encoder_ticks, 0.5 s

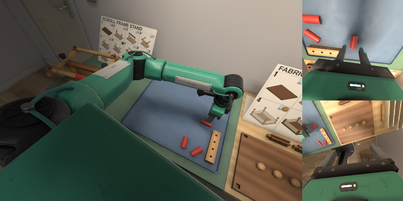R joints 117 65 -93 119 -70 103 -125, 462 -322 387, 0 0 -100, 0 -100 0, 110. L joints 69 19 -84 95 -109 91 -10, 551 13 79, -1 1 -100, 99 10 -1, 41. Torso joints 666. Base. Head 37 53. Camera 115 42 649, 48 36 -80, 60 -80 0
3375,2789,986,3396,1251,3217,630,110,2837,2269,1093,3126,803,3085,1937,41,666,0,0,2048,2464,2649

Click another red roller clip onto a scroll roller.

3375,2789,986,3397,1252,3217,630,110,2826,2264,1086,3114,790,3069,1932,41,667,0,0,2048,2463,2648
